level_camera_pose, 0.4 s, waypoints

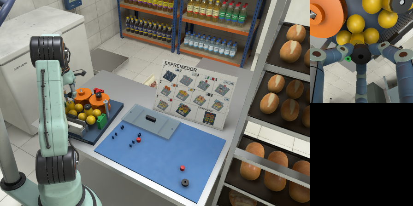R -436 831 1012, 1 100 -1, -22 0 -98, 25, tips 0 -22 146, 18 10 145, -17 10 145. Base. Camera 1022, 0 66 75, 100 -1 0
R391708503501600499478500402025t500500500i500500500m500500500 B500500500

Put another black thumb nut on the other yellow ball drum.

R386713504500600500502500400011t500522488i476483483m525483483
